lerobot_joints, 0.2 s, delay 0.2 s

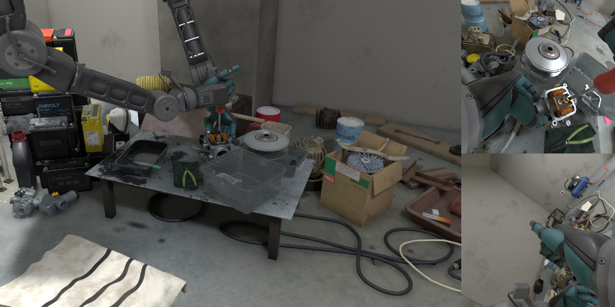R joints -1 -9 -21 61 163 -30 -84, 506 83 244, 40 91 3, 91 -41 4, 0, tips 67 94 80, 22 42 66, 5 43 66, -12 38 61. L joints 58 15 -137 52 57 9 116, 478 64 59, -28 -70 -66, -89 -8 46, 27, tips 15 -18 124, 15 -76 125, 6 -43 74, -10 -40 66. Torso joints 9. Base. Camera 459 -1126 639, 4 89 -46, 100 -4 2
{"right_j1.pos": -1.2, "right_j2.pos": -8.9, "right_j3.pos": -21.1, "right_j4.pos": 61.1, "right_j5.pos": 162.9, "right_j6.pos": -29.5, "right_j7.pos": -84.1, "right_grip.pos": 0, "right_thumb_x.pos": 66.9, "right_thumb_y.pos": 94.3, "right_thumb_z.pos": 79.7, "right_index_x.pos": 22.4, "right_index_y.pos": 42.4, "right_index_z.pos": 66.0, "right_middle_x.pos": 5.0, "right_middle_y.pos": 42.7, "right_middle_z.pos": 65.8, "right_ring_x.pos": -11.7, "right_ring_y.pos": 38.5, "right_ring_z.pos": 61.5, "left_j1.pos": 57.9, "left_j2.pos": 14.8, "left_j3.pos": -136.8, "left_j4.pos": 52.1, "left_j5.pos": 56.6, "left_j6.pos": 9.2, "left_j7.pos": 115.9, "left_grip.pos": 28, "left_thumb_x.pos": 14.9, "left_thumb_y.pos": -18.2, "left_thumb_z.pos": 124.3, "left_index_x.pos": 14.9, "left_index_y.pos": -75.9, "left_index_z.pos": 125.4, "left_middle_x.pos": 6.1, "left_middle_y.pos": -43.5, "left_middle_z.pos": 73.9, "left_ring_x.pos": -9.8, "left_ring_y.pos": -40.2, "left_ring_z.pos": 65.8, "t1.pos": 8.5, "forward.pos": 0.0, "left.pos": 0.0, "turn_left.pos": 0.0}

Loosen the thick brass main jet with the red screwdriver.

{"right_j1.pos": -1.5, "right_j2.pos": -8.9, "right_j3.pos": -20.6, "right_j4.pos": 59.2, "right_j5.pos": 163.0, "right_j6.pos": -31.9, "right_j7.pos": -84.1, "right_grip.pos": 0, "right_thumb_x.pos": 64.1, "right_thumb_y.pos": 95.8, "right_thumb_z.pos": 80.0, "right_index_x.pos": 23.0, "right_index_y.pos": 44.1, "right_index_z.pos": 61.9, "right_middle_x.pos": 4.9, "right_middle_y.pos": 45.4, "right_middle_z.pos": 61.4, "right_ring_x.pos": -11.7, "right_ring_y.pos": 40.5, "right_ring_z.pos": 57.5, "left_j1.pos": 57.8, "left_j2.pos": 15.3, "left_j3.pos": -136.0, "left_j4.pos": 52.8, "left_j5.pos": 56.6, "left_j6.pos": 8.7, "left_j7.pos": 115.1, "left_grip.pos": 28, "left_thumb_x.pos": 15.1, "left_thumb_y.pos": -19.0, "left_thumb_z.pos": 124.6, "left_index_x.pos": 14.9, "left_index_y.pos": -76.0, "left_index_z.pos": 125.4, "left_middle_x.pos": 6.1, "left_middle_y.pos": -43.5, "left_middle_z.pos": 74.7, "left_ring_x.pos": -9.8, "left_ring_y.pos": -40.2, "left_ring_z.pos": 65.9, "t1.pos": 7.5, "forward.pos": 0.0, "left.pos": 0.0, "turn_left.pos": 0.0}
